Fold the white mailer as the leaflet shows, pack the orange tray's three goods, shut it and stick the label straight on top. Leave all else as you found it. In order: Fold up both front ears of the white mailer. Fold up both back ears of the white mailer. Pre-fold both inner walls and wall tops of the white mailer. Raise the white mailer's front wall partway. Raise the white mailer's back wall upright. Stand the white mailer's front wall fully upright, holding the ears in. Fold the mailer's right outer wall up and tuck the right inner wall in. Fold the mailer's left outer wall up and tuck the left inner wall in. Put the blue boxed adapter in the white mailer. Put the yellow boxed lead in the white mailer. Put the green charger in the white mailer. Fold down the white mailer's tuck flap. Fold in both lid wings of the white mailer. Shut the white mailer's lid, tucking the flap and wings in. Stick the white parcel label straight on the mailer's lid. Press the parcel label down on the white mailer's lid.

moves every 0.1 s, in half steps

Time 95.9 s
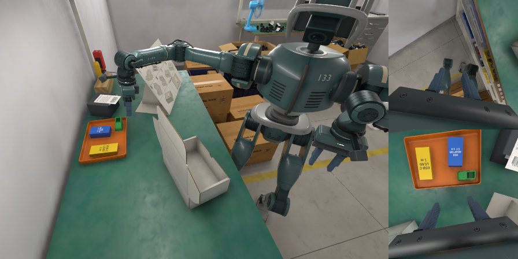C541 R429627422483598495465499594067e485582482 L599615340499600500411500546040e670571318

R399530484491518523500
R404534484492516522500
R417540486494510515500
R434544491496506509500
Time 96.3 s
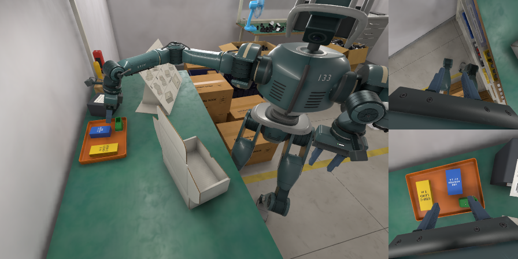C541 R408635419469595493476500597067e481582472 L599615340499600500411500546040e670571318

R452538491
R469530493
R483516496
hold
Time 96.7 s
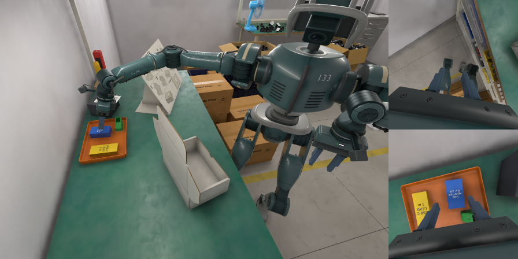C541 R400641418467594492477500597067e479583466 L599615340499600500411500546040e670571318

hold
hold
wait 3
R498508503500506500500
R495518504500512500500
